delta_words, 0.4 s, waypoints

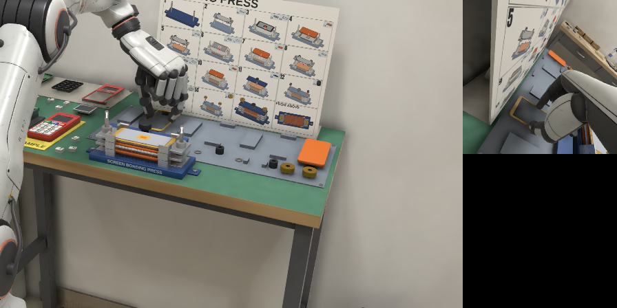R -120 493 1234, 0 100 0, 96 0 -28, 18, tips 21 38 177, 21 93 178, 10 62 91, -14 58 81, -31 59 73. Base. Camera 523, 4 43 90, 100 -9 0

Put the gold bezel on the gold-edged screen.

R up 25 near 2 ccw 4 close 14t501515497i502487496m500502498r500502498l500500499 B500500500
